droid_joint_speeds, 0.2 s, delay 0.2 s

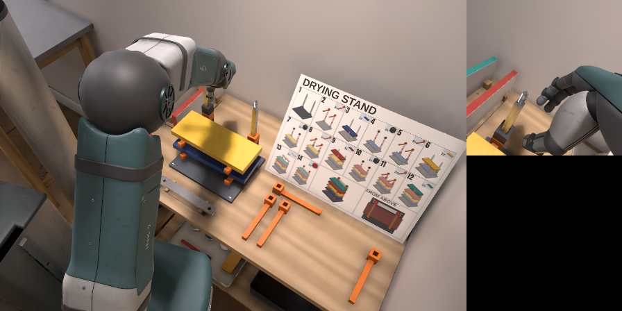R joints -93 31 98 9 22, -2 643 222, -23 12 -97, 24 97 6, 46, tips 15 16 125, 24 77 125, 6 77 125. Torso joints 608. Base. Camera 242 -44 874, -17 59 -79, 96 28 1

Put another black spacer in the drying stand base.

[-0.07, -0.25, 0.69, -0.50, -0.74, 0.53, 0.000, 0.000, 0.000, 0.000, 0.000, 0.000, 0.000, 0.000, 0.000, 0.000, 0.000, 0.000, 0.00]
